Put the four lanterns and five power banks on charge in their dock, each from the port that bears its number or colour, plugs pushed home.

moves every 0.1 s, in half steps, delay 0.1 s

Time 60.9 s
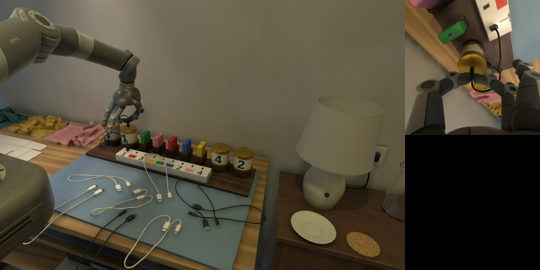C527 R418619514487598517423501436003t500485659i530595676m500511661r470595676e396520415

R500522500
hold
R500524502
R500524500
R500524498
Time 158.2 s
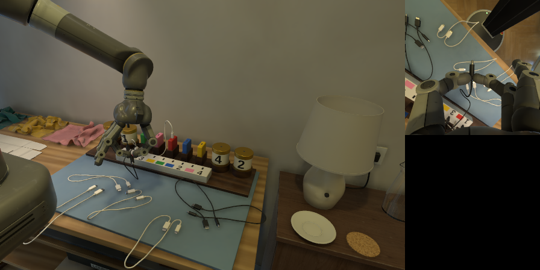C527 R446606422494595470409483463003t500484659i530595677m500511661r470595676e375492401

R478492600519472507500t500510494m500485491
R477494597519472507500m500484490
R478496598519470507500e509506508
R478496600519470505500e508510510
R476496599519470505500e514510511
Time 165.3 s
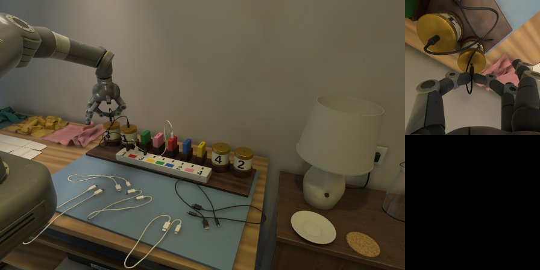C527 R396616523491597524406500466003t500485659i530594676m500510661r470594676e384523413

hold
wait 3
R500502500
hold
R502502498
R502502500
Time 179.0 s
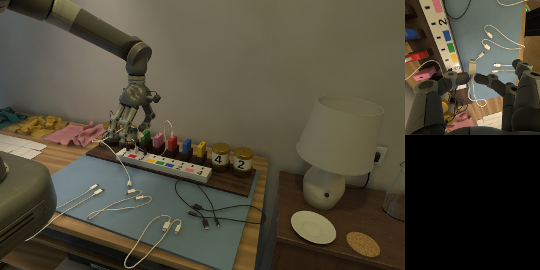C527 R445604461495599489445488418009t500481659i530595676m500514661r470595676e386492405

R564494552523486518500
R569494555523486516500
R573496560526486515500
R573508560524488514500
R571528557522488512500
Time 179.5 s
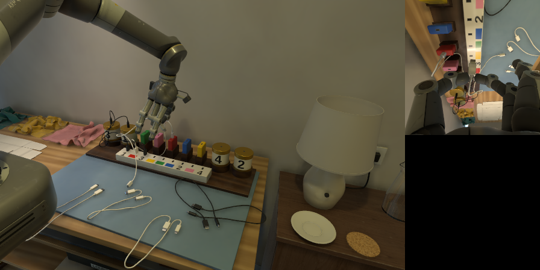C527 R463602477479597509459499409009t500481659i530595676m500514661r470595676e412494409

R560552549519490509500
R540576536511496506500
R521578520508500503500
R505560507504500501500
R500536500
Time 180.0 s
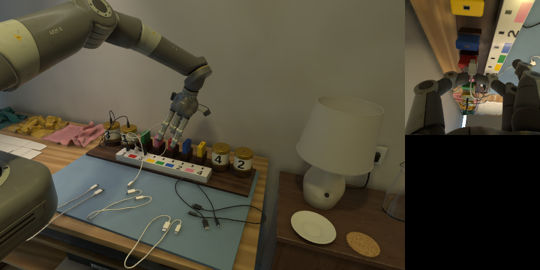C527 R477617489470594519466508406009t500481659i530595676m500514661r470595676e433511413

R500522498e495518505
R505516497
R509514496
R515508495
R518502493
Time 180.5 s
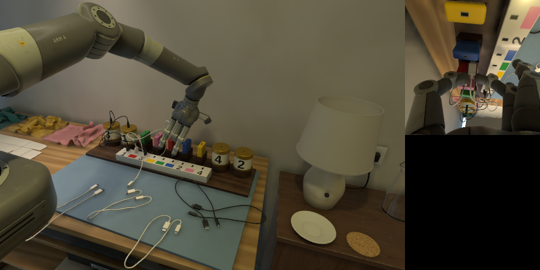C527 R478624488471594519466509406009t500481659i530595676m500514661r470595676e434516414

R516498493
R511498494
R507498497
hold
R495498495
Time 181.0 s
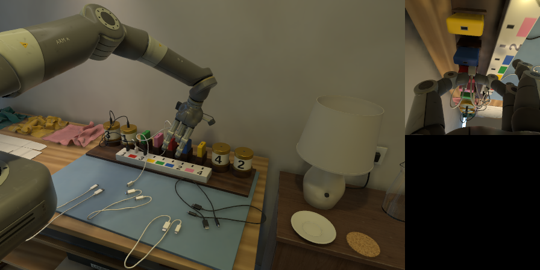C527 R482624487471594520466509407009t500481659i530595676m500514661r470595676e436517413

R484496489
R466494484502500498500
R446494482504500499500
R434496484504500499500
R432498484507500497500
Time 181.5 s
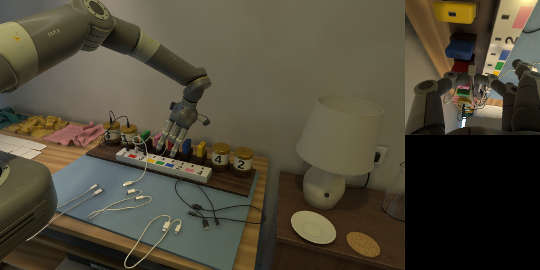C527 R475623484471593522465511407009t500481659i530595676m500514661r470595676e429510413

R432500482507500497500
R432498482507500497500
R434502484505498497500
R438510485504500499500
R455524490
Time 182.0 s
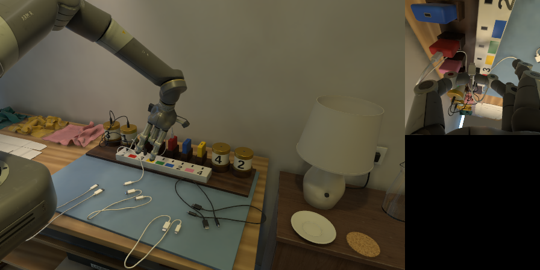C527 R456623479474593528466518408009t500481659i530595676m500514661r470595676e412500412

R478536496502500500500
R494540501
R500532502
R502518502
R502506500
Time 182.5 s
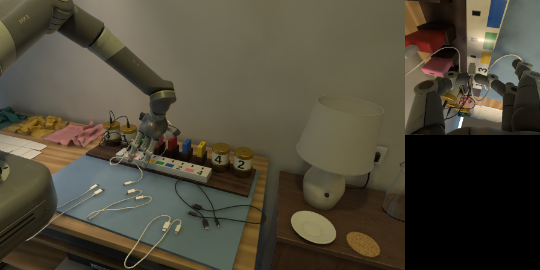C527 R450631478474592529466520408009t500481659i530595676m500514661r470595676e408502413

hold
hold
Rt500515491i500501500m500479486r500501500
Rt500516490m500476485
hold
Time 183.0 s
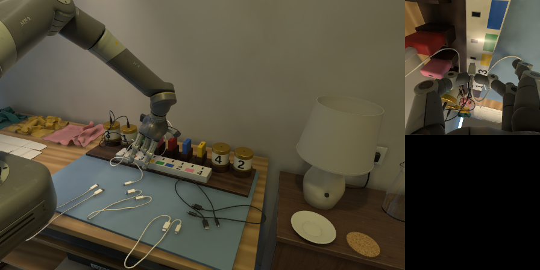C527 R450632478474592529466520408009t500482659i530595676m500514661r470595676e409503413

Ri500499500r500499500
Rm500476484
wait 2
R506502499501498504500
R513504496505498507500
R519506495504498509500e530512503
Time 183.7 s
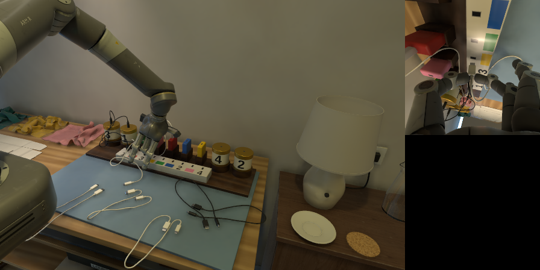C527 R450632478473592530466520408009t500482659i530595676m500514661r470594676e410504413

R517506495504498509500
R506506499503498507500
R498506502
hold
hold
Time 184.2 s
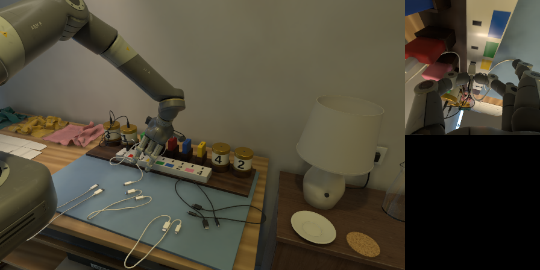C527 R453634478467589532466520408009t500482659i530595676m500514661r470595676e416506414

hold
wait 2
R498502500
R498504500
R496504499
hold
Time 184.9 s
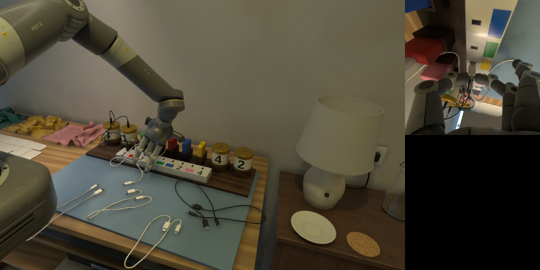C527 R452635478467589532466520408009t500482659i530595676m500514661r470595676e416506414

R498502500
R498504498498502498500
R498506498494504487500
R500506498490504476500
R498506500487506469500
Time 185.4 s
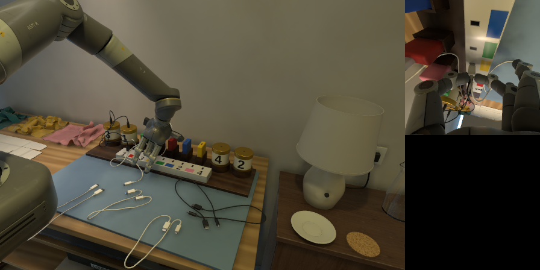C527 R452635477473592530466520408009t500482659i530595676m500514661r470595676e412506414

R500508500486508465500
R504506501486508465500
R504506501488508467500
R500506502492506478500
R495506503
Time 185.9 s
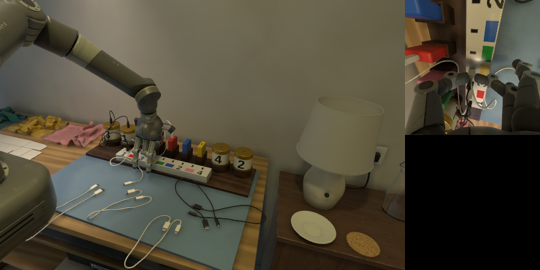C527 R453636477503598520466520408009t500482659i530595676m500514661r470595676e391510413

hold
hold
R500512502t500522485i500501500m500468477r500501500
R500516502500500498500t500524483m500465474
R500520500m500465473
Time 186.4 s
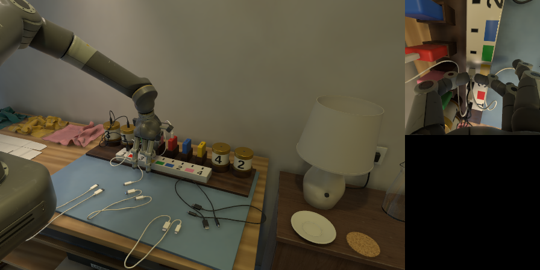C527 R453636478505598520466520408009t500482659i530595676m500514660r470595676e388511412

R500522500t500525482i500499500r500499501
R500526500502500500500t500524483
R500530502
R500526502
R498524502
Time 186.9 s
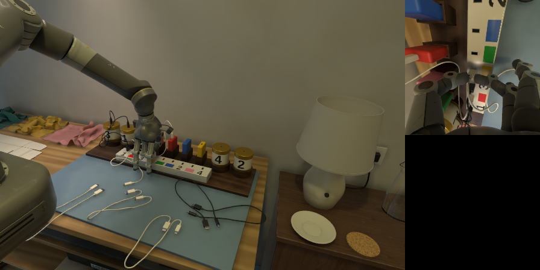C527 R453638478506597522466523409009t500481659i530595676m500513659r470595677e388512412

R495526503
R493526503
hold
R498526502
R502528500
R506528499
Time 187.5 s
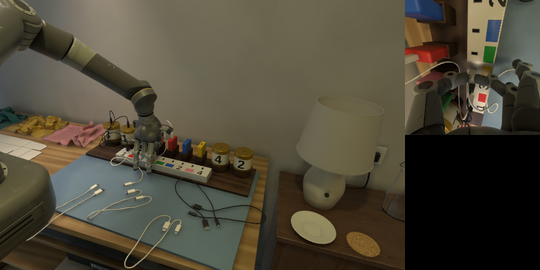C527 R453638478506597522466523409009t500481659i530595676m500513658r470595677e388513412

hold
R504528499
hold
hold
hold
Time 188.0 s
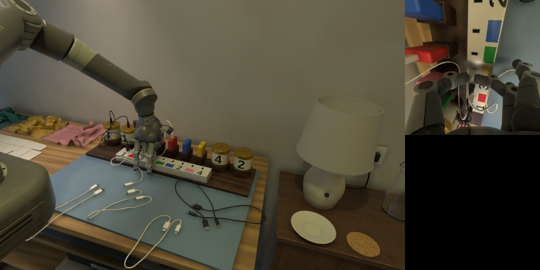C527 R453638478506597523466523409009t500481659i530595676m500513658r470595677e388513413

hold
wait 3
R504520501t500526483
R502514500t500522486i500505498m500470481r500504498
R500508500t500510493i500515492m500487493r500516491
R502500500t500499498i500524485m500504500r500517491
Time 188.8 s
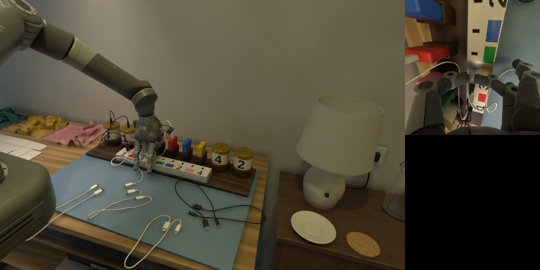C527 R453638478506597522466523409009t500481659i530595676m500513659r470595676e388512412

R511492498t500496499i500520487m500509501r500524484
R524482492t500495499i500514490m500510502r500515489
R529474487t500496500i500508494
R528470489i500506496m500502501r500505495
R519470493
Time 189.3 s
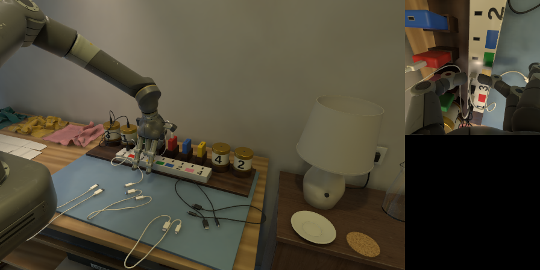C527 R457634477506598521466522409022t500477658i530621660m500521660r470621660e390510412

R509474496e498490498
R502486498
R500496500
hold
hold
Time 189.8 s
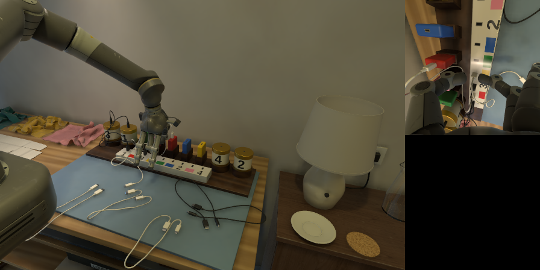C527 R460629476506598521466522409022t500476658i530624658m500522660r470624657e390507412

hold
hold
hold
R498484498t500502500m500499500
R497464495
R494442491
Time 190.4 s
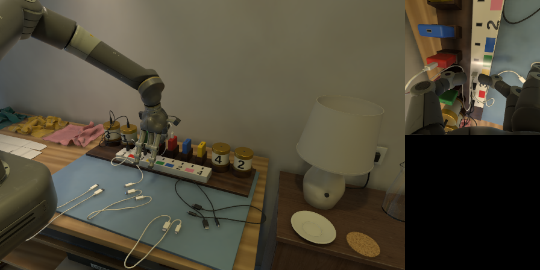C527 R460626476506598521466522409021t500477658i530624658m500521660r470625657e390506411

R491428484498502502500
R487424481496518509500
R484428477493536517500
R483442473488544520500
R481458468486546522500
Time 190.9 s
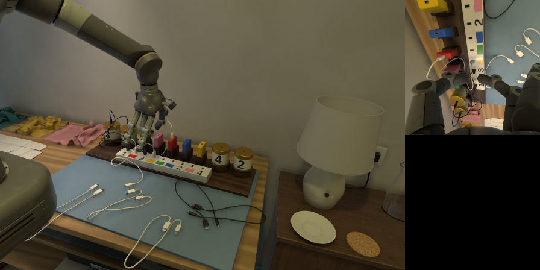C527 R456607470501598517448515416019t500478658i530624658m500521660r470625657e388492405

R478474466486548522500
R476486463484548520500
R476494463482548519500
R476500465480548519500e510498500
R477506468481548517500
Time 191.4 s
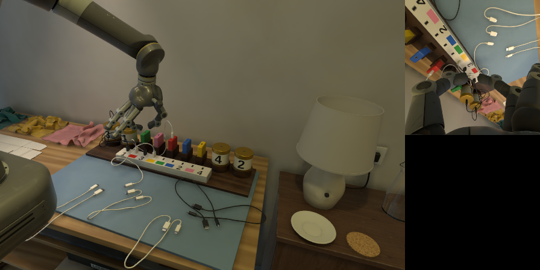C527 R449602460488599506415492448019t500478658i530624658m500521660r470625657e390485402

R479512468479546515500
R481518470479546515500
R483526473477546514500
R486532477476546512500
R487536481476546510500
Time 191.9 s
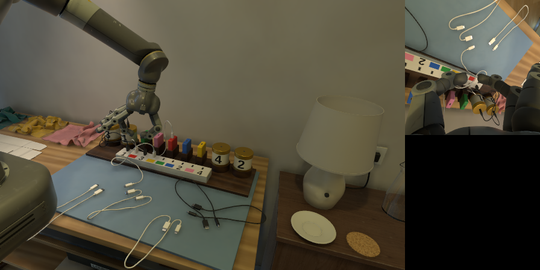C527 R443607452474597494404474495019t500478658i530624658m500521660r470625657e394487404

R490540486474544510500
R494542491472544509500
R497546493472544507500
R499550496472544507500
R497554495471544505500
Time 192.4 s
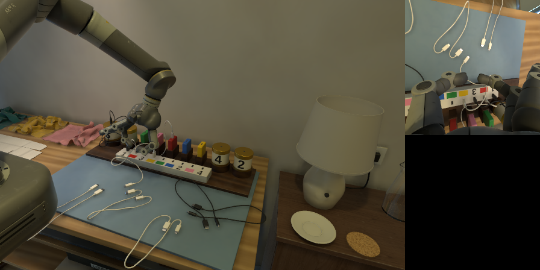C527 R441618448463591483414472543019t500478658i530624658m500521660r470625657e403496410

R498558498469542505500
R498566498471538503500
R499572496473534501500
R499566496484520501500
R498554498e509544508
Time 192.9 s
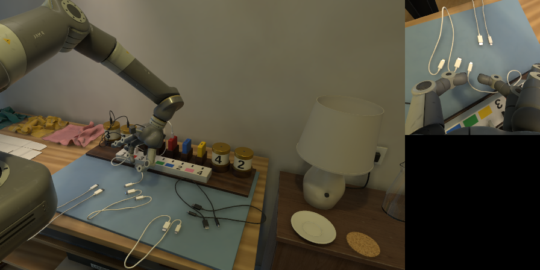C527 R440636447453584474436487576019t500478658i530624658m500521660r470625657e415513415

R498536498e497526504
R498520498e498512502
R500508500e498508502
hold
hold
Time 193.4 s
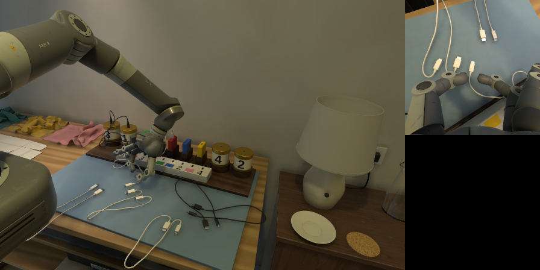C527 R440643447452584474437487576019t500478658i530624658m500521660r470625657e416520417

hold
hold
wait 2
R494512497
R489524496
R487532494500498500500
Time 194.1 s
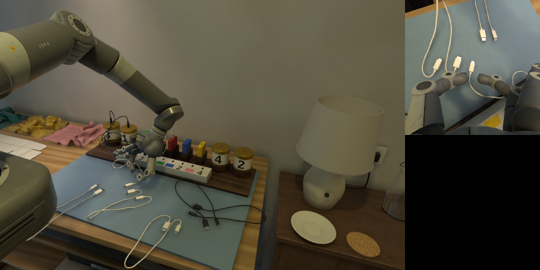C527 R440644447452584474437487576019t500478658i530624658m500521660r470625657e416521417

R489532496500498500500r500498502
R490532498r500498502
R492530501
R491528503r500494507
R493526503r500492509
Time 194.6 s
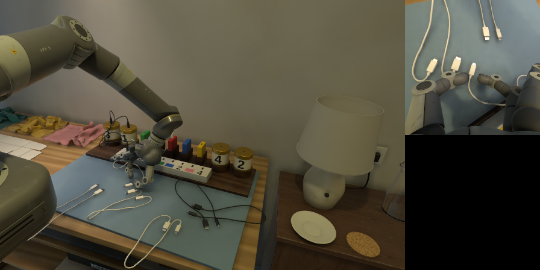C527 R438650445450584479436481574019t500478658i530624658m500521660r470633648e416524417

R493520505
Rr500488512
Rr500484516
Rr500482517
R493514505r500481518
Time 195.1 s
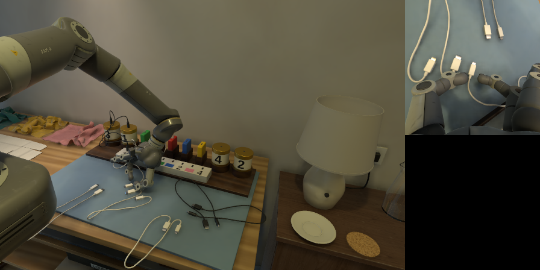C527 R438652445450584481436478573019t500478658i530624658m500521660r470635646e416524417

Rr500479519
Rr500478520
Rr500479519
Rr500478520
Rr500476521
Rr500475521
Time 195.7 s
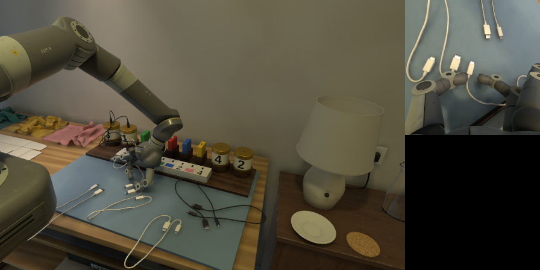C527 R438652446449584482436477573019t500478658i530624658m500521660r470633648e416524417

Rr500473523
Rr500472523
Rr500470524
Rr500470523
Rr500469524
Rr500468524
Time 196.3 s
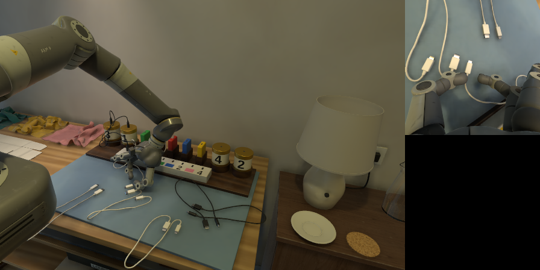C527 R438652446449584482436477573019t500478658i530624658m500521660r470631651e417524417

Rr500466525
Rr500465525
Rr500465525
Rr500464525
Rr500463526
Rr500462526
Rr500461526
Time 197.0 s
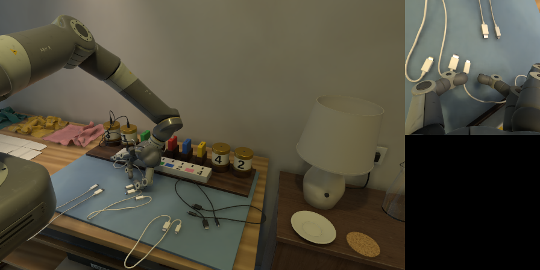C527 R437651446449584483437476574019t500478658i530624658m500521660r470630652e416523417

hold
Rr500460527
Rr500459527
Rr500458527
Rr500457527
Rr500457528
Rr500456528
Rr500455528
hold
Rr500454528
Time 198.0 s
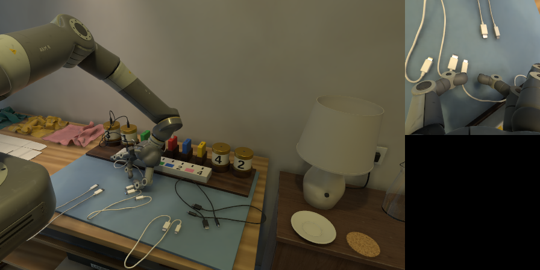C527 R437651446449585484437476574019t500478658i530624658m500521660r470629653e416523417

Rr500453529
hold
Rr500452529
Rr500452529
hold
Rr500452529
hold
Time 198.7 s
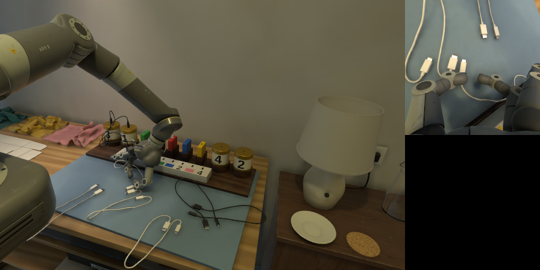C527 R437651447449585484437476574019t500478658i530624658m500521660r470628654e416523417

hold
hold
R501508492
R502492488
R499478482r500471518
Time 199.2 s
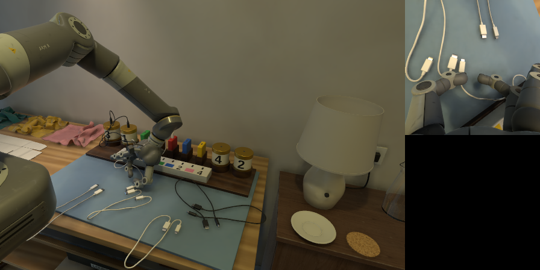C527 R438650446450585482436478573019t500478658i530624658m500521660r470602673e416522417

R496456487r500518490
R496460487r500530484
R497472491r500526484
R499488494r500515490
R500496498r500510492
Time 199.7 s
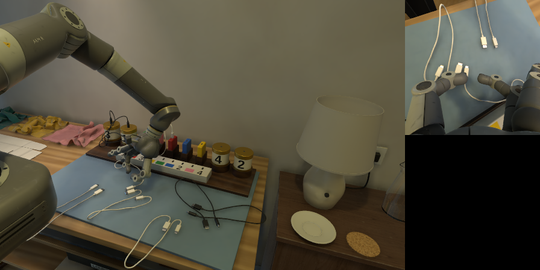C527 R437642443452584475436486575019t500478658i530624658m500521660r470615665e412517416

Rr500508493
hold
hold
Rr500504497
hold
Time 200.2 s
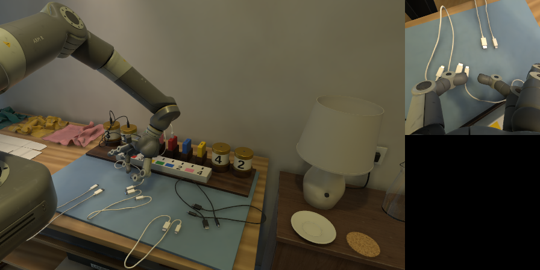C527 R437641443452584474436487576019t500478658i530624658m500521660r470622660e412516416

Rr500502498
hold
hold
R506514501500496500500
R512528502498492498500
R514534500496492497500
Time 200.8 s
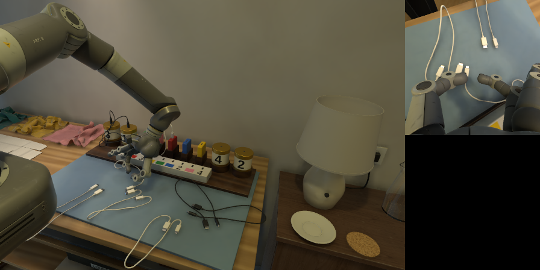C527 R437643443453584473435487575019t500478658i530624658m500521660r470625657e413518416

R514534500498492498500
R510532500500492498500
R506526501
R502520500500498500500
R498516498
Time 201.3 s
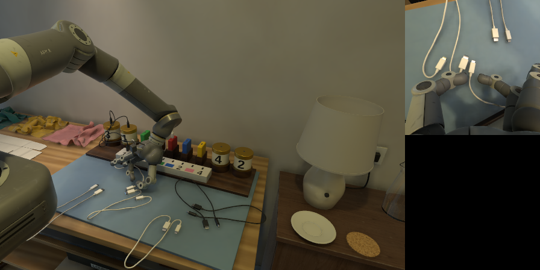C527 R441651443456584469430489570019t500478658i530624658m500521660r470625657e415527417

R493510493
R488506490
hold
Rt500499501
R498502498
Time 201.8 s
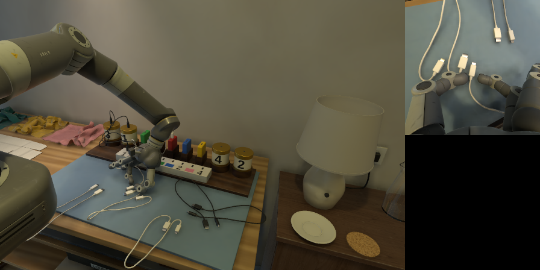C527 R439654442456584469429489570019t500478657i530624658m500521660r470625657e414528418

hold
hold
Rt500498501
hold
hold
Rt500498502
R500502500
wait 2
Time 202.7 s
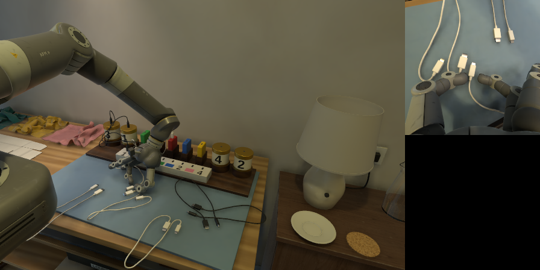C527 R439654442456584469429489570019t500478658i530624658m500521660r470625657e414527417

hold
hold
hold
R502502500
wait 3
Rt500504501m500495500
Rt500505500
Rm500495500
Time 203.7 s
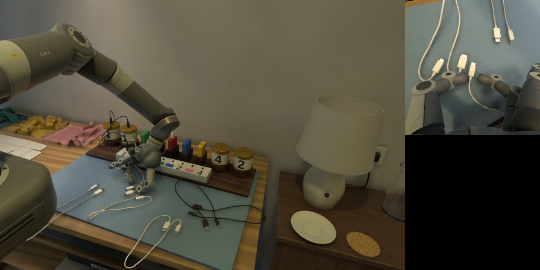C527 R439653442456584469429489570018t500478658i530624658m500520660r470625657e414528417

Rt500504500m500495500
R498504500500500500500t500504500m500495500
Rm500495500
R498502502t500504500m500495500
Rt500501499m500496498
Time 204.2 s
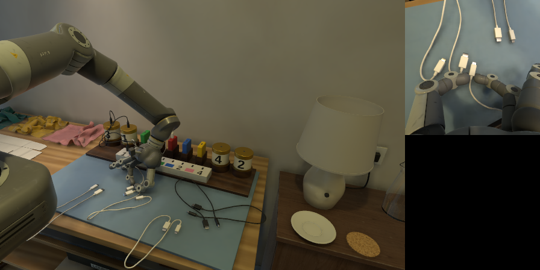C527 R440654442457584469429490570007t500483658i530624658m500513661r470625657e414528417

Rt500506496i500498502m500490494r500494505
Rt500509495i500494505m500485491r500493506
Rt500510495i500490508m500485491r500493506
Ri500491507r500492506
Rt500510494i500492506r500492506
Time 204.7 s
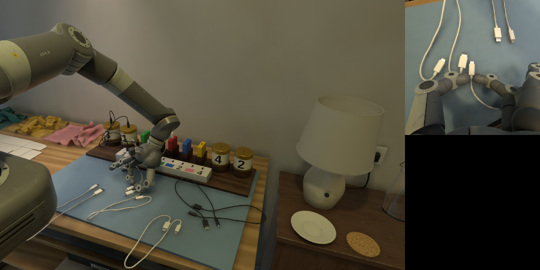C527 R439653442457584469429490570005t500483658i530618663m500511660r470619662e414528418

Ri500492505m500485491r500492506
Ri500492505r500492506
Ri500493504
R500498498i500493504r500492506
R500486498i500494503
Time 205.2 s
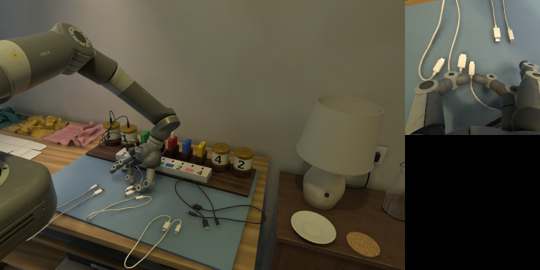C527 R439653442456584469429489570005t500483659i530606671m500511660r470616664e414527417

R500474498i500494503r500492505
R500464498t500509495i500495502m500487493r500495503
R500460500t500506496i500495502m500491495r500496503
R500464500t500505497i500495502m500492496r500494503
R500472500r500496502
